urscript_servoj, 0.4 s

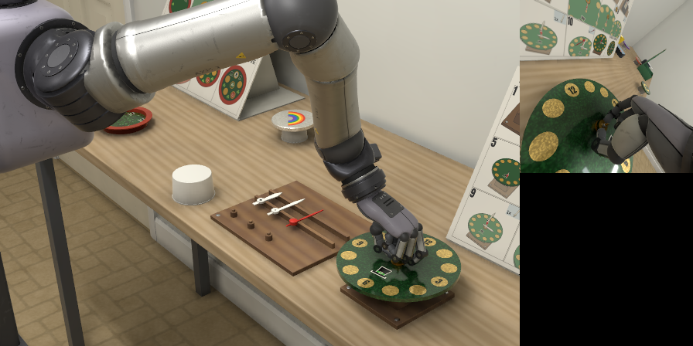R joints 127 47 9 112 64 60 -34, 423 -362 60, 0 0 -100, 21 -98 0, 6, tips 15 26 90, 15 50 91, 5 38 53, -8 36 47. Torso joints 827. Base. Camera -325 -1058 747, 52 72 -47, 80 -60 -4
servoj([2.2202, 0.8145, 0.1487, 1.9604, 1.1090, 1.0494, -0.6020])
rq_move(236)
set_thumb([0.015, 0.026, 0.090])
set_index([0.015, 0.050, 0.091])
set_middle([0.005, 0.038, 0.053])
set_ring([-0.008, 0.036, 0.047])
set_torso([0.827])
set_base([0.000, 0.000, 0.0000])

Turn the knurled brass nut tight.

servoj([2.1433, 0.7775, 0.2406, 1.8556, 1.3428, 1.1543, -0.4974])
rq_move(226)
set_thumb([0.015, 0.023, 0.090])
set_index([0.015, 0.053, 0.091])
set_base([0.000, 0.000, -0.0001])
